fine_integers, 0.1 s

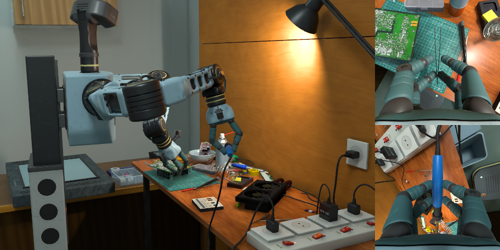R 421 -352 227, 21 -17 -96, -92 31 -25, 13, tips 18 -14 130, 19 15 130, -19 15 130, -19 -15 130. L 374 20 70, 49 30 -82, 52 -85 0, 11, tips 19 14 132, 19 -14 131, -19 -8 131, -19 8 131. Base. Camera -69 -1504 517, 30 94 -17, 95 -30 -1
42078,-35242,22687,-17545,24830,-3992,1299,1850,-1423,13032,1857,1496,13045,-1857,1531,13042,-1857,-1549,13002,37427,2011,7025,-27419,-7729,-8665,1117,1857,1378,13151,1857,-1360,13124,-1857,-823,13082,-1857,808,13079,0,0,0

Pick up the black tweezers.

42005,-35313,22716,-17538,24817,-3997,1,1845,897,11917,1857,-2480,10064,-1857,-2382,10354,-1857,2249,10209,37370,1947,7049,-27398,-7716,-8677,1131,1857,1385,13150,1857,-1345,13130,-1857,-118,12782,-1857,108,12779,-519,-231,-584
